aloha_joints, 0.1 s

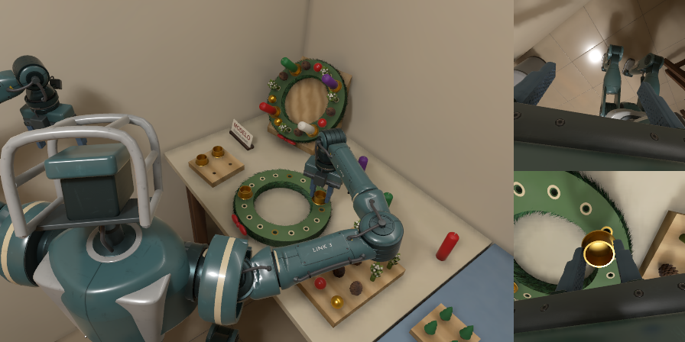R joints 117 68 -112 95 -79 93 -134, 450 -393 893, 0 1 -100, -33 -94 0, 37. L joints -4 126 40 113 -43 102 -138, 302 286 1084, 0 0 -100, 0 -100 0, 110. Torso joints 252. Base. Camera -350 -334 1716, 72 12 -68, 19 -98 2
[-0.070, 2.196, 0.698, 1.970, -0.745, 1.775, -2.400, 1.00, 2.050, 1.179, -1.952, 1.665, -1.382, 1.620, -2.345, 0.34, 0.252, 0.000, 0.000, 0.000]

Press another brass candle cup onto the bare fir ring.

[-0.071, 2.195, 0.698, 1.969, -0.746, 1.775, -2.401, 1.00, 2.027, 1.209, -1.960, 1.674, -1.410, 1.604, -2.363, 0.26, 0.252, 0.000, 0.000, 0.000]
